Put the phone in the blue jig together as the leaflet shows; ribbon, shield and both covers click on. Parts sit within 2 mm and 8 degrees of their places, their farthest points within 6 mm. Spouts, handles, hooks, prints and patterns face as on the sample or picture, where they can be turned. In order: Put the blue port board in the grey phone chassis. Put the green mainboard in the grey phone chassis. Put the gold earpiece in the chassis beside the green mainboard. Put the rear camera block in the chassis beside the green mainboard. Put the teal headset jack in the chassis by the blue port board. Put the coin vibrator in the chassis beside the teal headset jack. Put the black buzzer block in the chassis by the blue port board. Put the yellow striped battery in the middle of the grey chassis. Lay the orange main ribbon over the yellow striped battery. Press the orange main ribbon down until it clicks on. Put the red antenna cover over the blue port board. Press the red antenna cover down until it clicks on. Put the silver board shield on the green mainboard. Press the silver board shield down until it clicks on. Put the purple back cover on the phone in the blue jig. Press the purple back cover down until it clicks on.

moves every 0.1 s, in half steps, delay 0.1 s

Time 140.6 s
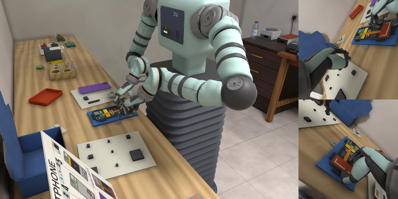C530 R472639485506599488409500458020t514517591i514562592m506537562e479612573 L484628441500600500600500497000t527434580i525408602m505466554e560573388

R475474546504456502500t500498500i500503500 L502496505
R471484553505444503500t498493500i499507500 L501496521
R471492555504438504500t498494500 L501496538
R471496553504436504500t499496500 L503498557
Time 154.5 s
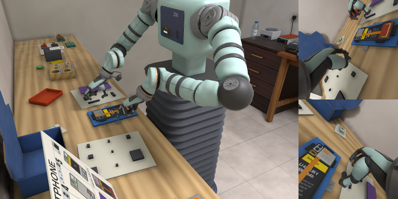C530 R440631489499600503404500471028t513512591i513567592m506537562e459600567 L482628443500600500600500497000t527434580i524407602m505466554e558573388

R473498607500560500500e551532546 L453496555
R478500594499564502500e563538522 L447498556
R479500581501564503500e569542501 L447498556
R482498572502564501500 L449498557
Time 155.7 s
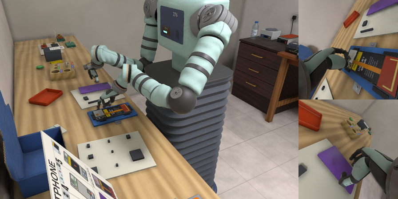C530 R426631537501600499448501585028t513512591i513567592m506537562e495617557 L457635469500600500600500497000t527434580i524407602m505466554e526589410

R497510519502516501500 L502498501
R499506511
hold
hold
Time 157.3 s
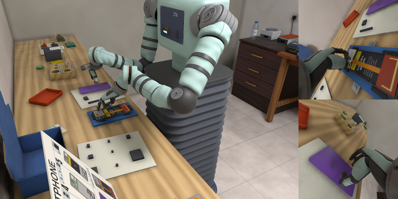C530 R426633540500600500456500590028t513512591i513567592m506537562e496617555 L457637469500600500600500497000t527434580i524407602m505466554e527590410

L502516501
L500516500e499502502
L502522501i500501500e499502502
L500528500
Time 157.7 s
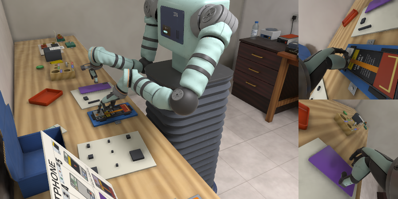C530 R426633540500600500456500590028t513512591i513567592m506537562e496617555 L457640470499600501600501497000t527434580i524406601m505466554e528591411

L498534499i501504501
L496538498i501503501
hold
L494530499i501508504
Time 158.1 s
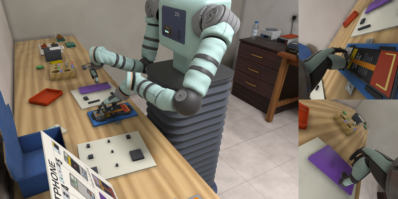C530 R427633540500600500456500590028t513512591i513567592m506537562e496617555 L458642470494600502600506497000t527434580i524400598m505466554e530593411

hold
Li501510505
Li501511506
Rt501499503i500502504m499500504 Li501512506
Rt501493510i501509511m499501518 Li501513506
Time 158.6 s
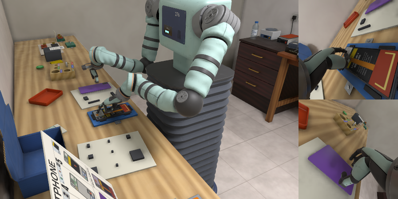C530 R427633540500600500456500590028t513512591i513567592m506537562e495617555 L458643470493600502600508497000t527434580i524400598m505466554e530593411

Rt503485512i502517512m498519535
Rt500481509i503516508m498546538 Li501514506
Rt500484503i504512502m499546525 Li501515506
Rm500536509 Li501516506
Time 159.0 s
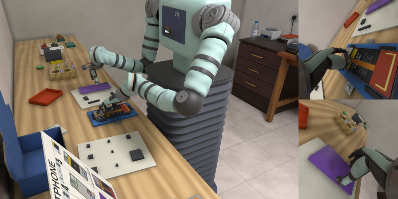C530 R427633540500600500456500590057t515499603i514584604m503552597e495617555 L457642470492600502600508497000t527434580i524401599m505466554e530593411

Rt499496500i502502500m500518500 Li500517506
Li500518507
Li500519507
Rm500501500 Li500520507
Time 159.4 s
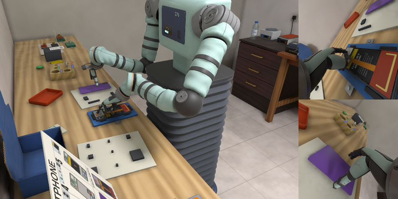C530 R427633540500600500456500590081t513489603i517590604m503589605e495617555 L457642470492600502600508497000t527434580i524402599m505466554e530593411

Li500521506
Li500522506
hold
Li500522506
Li499524506
hold
Li499525506
Li499526506
L501532498i499527506
R493502501 Li499528506
R491502500 Li498528506
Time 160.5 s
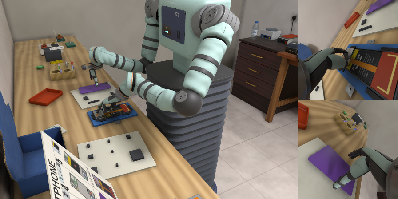C530 R426633540500600500456500590081t513489603i517589604m503590605e495617555 L457642470492600502600508497000t527434580i525404600m505466554e530593411

R491502500 Li498529506
hold
Li498530505
Li497531505
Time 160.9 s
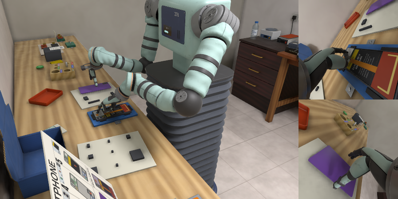C530 R426633540500600500456500590081t513489603i517589604m503590605e495617555 L456642470492600502600508497000t527434580i525404601m505466554e530593411

hold
R494512499500502500500 L503522499i497531505
R494530499 L503506499i497531505
R496536498e505502512 L505482498i497532505
R500532500e505502512 L509456496i497529504
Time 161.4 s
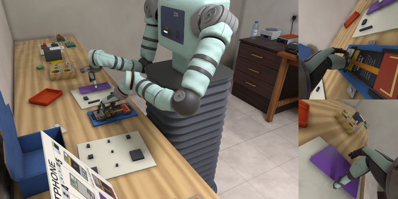C530 R425638540500600500457500590081t513489603i517589604m503590605e495617557 L456640470495600501600505497000t527434580i525412603m505466554e529592411

R504518500 L524448483i497523500
Rt500503501m500499500 L539452466i500492500
R504498500t500509501i500495501m500495500 L551470452i501482498
R502498501t500504501 L554484446i501481498e554470451
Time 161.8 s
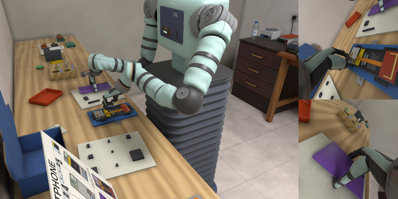C530 R425642540500600500457500590081t513491604i517589604m503589605e496617558 L462631464499600500600501497000t528436581i522428606m505466554e530588405

Rt500506500i500495500m500495500 L553490444i501487497e558466451
Rt499500500i500499500m500495500 L555492445i501491497
Rm500495500 L555492445i501494498
Rt500505501i500496501m500499500 L554492446
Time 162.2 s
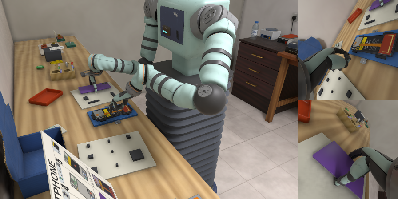C530 R425642540500600500457500590078t513494604i517585605m503584605e495617559 L474629452500600500600500497000t527434580i524411603m505466554e544581395

Rt500512502i500492502m500498501 L548492453
Rt501518502i500489502m500497501 L540494460
Rm500495501 L526496475
Ri500489501 L511496492
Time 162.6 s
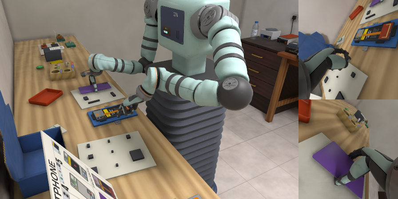C530 R425642540500600500457500590075t513496605i518583605m503584606e495617559 L483628442500600500600500497000t527434580i524408602m505466554e557573389

hold
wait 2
L502498501
hold
R505498503
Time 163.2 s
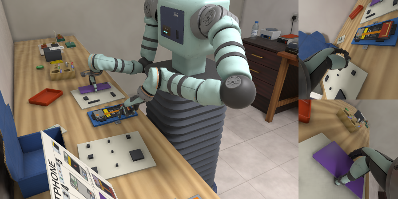C530 R425642540500600500457500590075t513496605i518583605m503584606e495617558 L484628441500600500600500497000t527434580i524408602m505466554e559572388

R507498504
hold
R502498501
hold
hold
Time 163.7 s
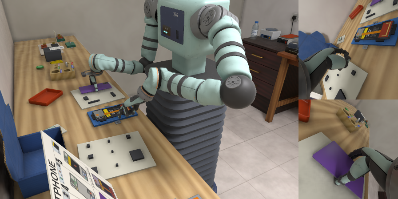C530 R425642540500600500457500590075t513496605i518583605m503584606e496617559 L484628441500600500600500497000t527434580i524408602m505466554e559572388

R502478501
R504460497500496500500
R511454483500478500500
R517458470500458500500
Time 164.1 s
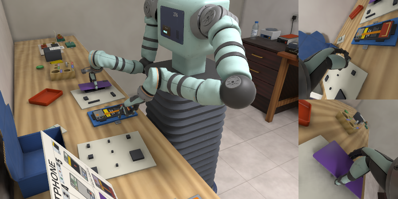C530 R426636539500600500454500589075t513496605i518583605m503584606e497617556 L484628441500600500600500497000t527434580i524408602m505466554e559572388

R523468462500446500500e496504545
R526480457500440500500
R524490456500438500500
R523496458498438499500
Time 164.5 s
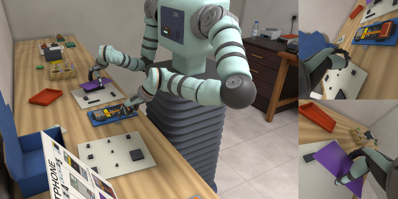C530 R431630530499600501422499563075t513496605i518583605m503584606e496618564 L484628441500600500600500497000t527434580i524408602m505466554e559572388

R523498458499438497500e462486568
R522498460499438497500e451478567
R521498462498438499500e445472564
R521500462498438499500e444466559
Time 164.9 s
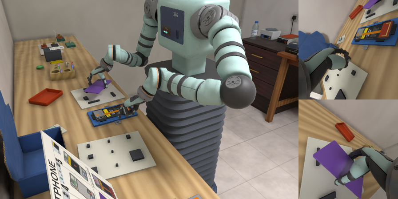C530 R436630521499600501402499520075t513496605i518583605m503584606e488615578 L484628441500600500600500497000t527434580i524408602m505466554e559572388

R521498463499438497500e440462553
R521498463499438497500e439458546
R521498463498438499500
R519496462496438498500
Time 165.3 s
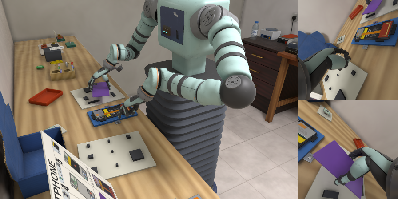C530 R440631512499600501404499473075t513496605i518583605m503584606e476607589 L484628441500600500600500497000t527434580i524408602m505466554e559572388

R519496462497438496500
R518496464499438497500
R521498463498438499500
R521498463498438499500
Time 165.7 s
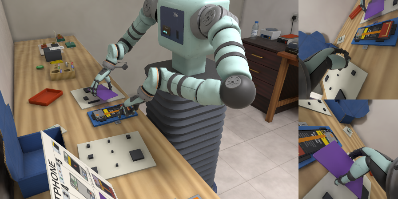C530 R444631504500600501426500433075t513496605i518583605m503584606e466598593 L484628441500600500600500497000t527434580i524408602m505466554e559572388

R519496462498438499500
R520496461498438499500
R521496459498438499500t501515502i499489502m501495500
R520496456499438497500
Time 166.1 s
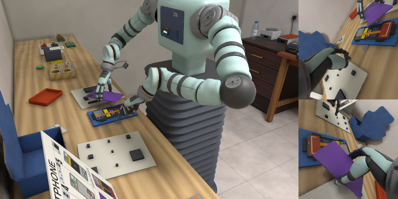C530 R449631495499600501465500406075t513496605i518583605m503584606e457591592 L484628441500600500600500497000t527434580i524408602m505466554e559572388

R522496455499438497500
R523496453498438499500
R523498453498442499500
R522500455498448499500
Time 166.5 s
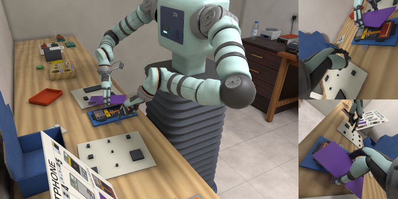C530 R454631486499600500511500401075t514496605i517583605m504583606e448585583 L484628441500600500600500497000t527434580i524408602m505466554e559572388

R520504461500456500500
R516508468500466500500
R512512481500476500500
R506514492498486499500
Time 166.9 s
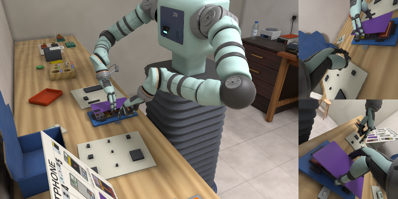C530 R458633477500600500540500409075t514496605i517583605m504583606e444583571 L484628441500600500600500497000t527434580i524408602m505466554e559572388

R504510497
hold
hold
R501496503
hold
